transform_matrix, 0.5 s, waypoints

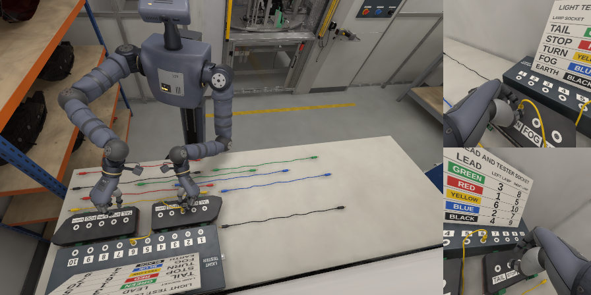R 678 6 191, 15 8 -99, 97 -22 13, 7, tips 15 31 125, 15 62 126, 6 44 74, -10 40 66, -21 39 59. L 578 215 97, 60 -15 -79, -26 -97 0, 0, tips 16 -37 124, 16 -58 125, 7 -45 63, -10 -43 56, -22 -42 51. Base. Camera 836 398 908, -60 -11 -79, -26 96 6
right matrix: 0.206 0.967 0.152 0.678 0.972 -0.219 0.080 0.006 0.111 0.132 -0.985 0.191; gripper: 0.007; thumb: 0.015 0.031 0.125; index: 0.015 0.062 0.126; middle: 0.006 0.044 0.074; ring: -0.010 0.040 0.066; little: -0.021 0.039 0.059
left matrix: 0.761 -0.257 0.595 0.578 -0.205 -0.966 -0.155 0.215 0.615 -0.004 -0.788 0.097; gripper: 0.000; thumb: 0.016 -0.037 0.124; index: 0.016 -0.058 0.125; middle: 0.007 -0.045 0.063; ring: -0.010 -0.043 0.056; little: -0.022 -0.042 0.051
base: 0.000 0.000 0.000

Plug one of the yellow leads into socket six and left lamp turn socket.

right matrix: 0.207 0.967 0.150 0.680 0.971 -0.222 0.090 0.006 0.120 0.127 -0.985 0.189; thumb: 0.016 0.032 0.124; index: 0.015 0.062 0.125; middle: 0.006 0.043 0.074; ring: -0.010 0.040 0.065; little: -0.021 0.039 0.058
left matrix: 0.767 -0.268 0.582 0.579 -0.213 -0.963 -0.163 0.214 0.605 0.001 -0.796 0.081; thumb: 0.019 -0.070 0.107; index: 0.023 -0.026 0.107; middle: 0.006 -0.045 0.064; ring: -0.011 -0.043 0.055; little: -0.021 -0.041 0.051
base: 0.001 0.000 -0.001
